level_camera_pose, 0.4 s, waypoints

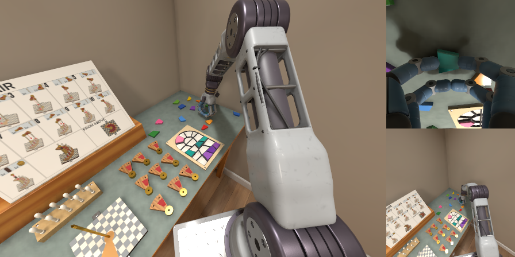R 76 509 649, -13 98 -12, 68 0 -73, 24, tips 19 -23 131, 18 18 131, -18 7 128, -18 -7 128. Base. Head -12 44. Camera 1322, 0 70 72, 100 0 0
R519627412487598488568500427024t500500500i500500500m500500500r500500500 B500500500 E500500

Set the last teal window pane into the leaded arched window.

R519623412487598488568500427010t500507497i500490495m500498499r500502499
